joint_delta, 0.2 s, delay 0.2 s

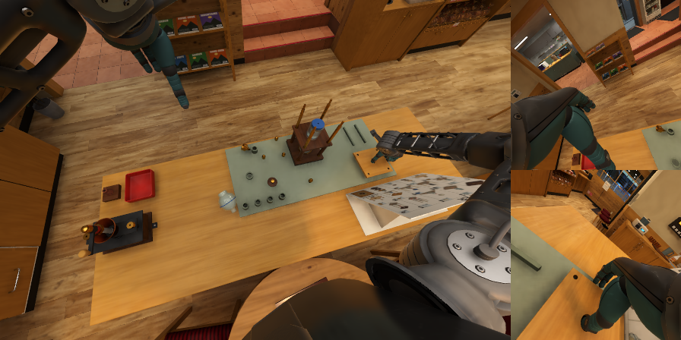R joints 64 92 -118 83 53 -54 125, 213 -759 36, -8 2 -100, -28 -96 0, 66, tips 15 6 124, 23 87 125, 7 88 125, -10 40 66. L joints 110 14 -77 89 73 -98 72, 531 -39 564, 0 0 -100, -100 0 0, 96, tips 15 12 123, 21 -106 124, 4 -106 125, -13 -107 122. Torso joints 496. Head -31 67. Camera 210 -30 795, 33 -20 -92, -52 -86 0

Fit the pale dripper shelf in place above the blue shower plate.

R496493497494501505505498t500503500i500497500m500498500r500500499
